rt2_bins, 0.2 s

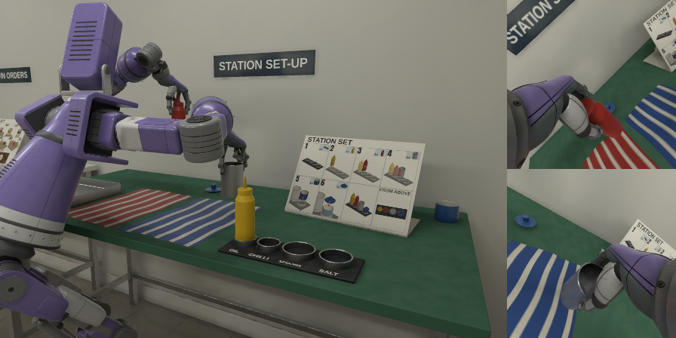R 448 -279 170, 0 0 -100, 100 0 0, 69, tips 15 5 124, 24 88 125, 6 88 125, -10 43 56. L 447 10 354, 0 0 -100, -100 0 0, 46, tips 15 -14 124, 24 -76 126, 6 -75 126, -10 -42 56. Base. Camera -368 -1130 402, 72 66 -19, 68 -73 0

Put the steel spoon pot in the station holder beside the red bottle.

0 128 128 128 128 128 128 111 128 128 128 128 128 128 128 128 128 128 128 128 128 128 128 128 128 128 171 128 128 128 128 128 128 128 128 128 128 128 128 126 122 129
